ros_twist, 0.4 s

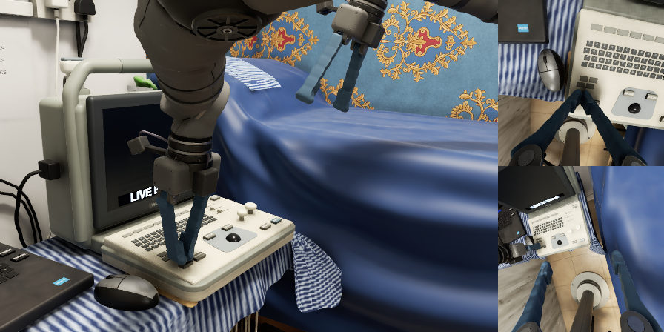R 615 -151 986, 27 19 -94, 7 -98 -18, 124. L 666 141 757, 11 2 -99, 15 -99 0, 0. Camera 181 512 1064, 66 -71 -26, -72 -69 4

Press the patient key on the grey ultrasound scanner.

right_twist: {linear: {x: 0.000, y: 0.000, z: 0.000}, angular: {x: 0.00, y: 0.00, z: 0.00}}
right_gripper: {position: 0.124}
left_twist: {linear: {x: 0.000, y: -0.001, z: -0.011}, angular: {x: 0.00, y: 0.00, z: 0.00}}
left_gripper: {position: 0.000}
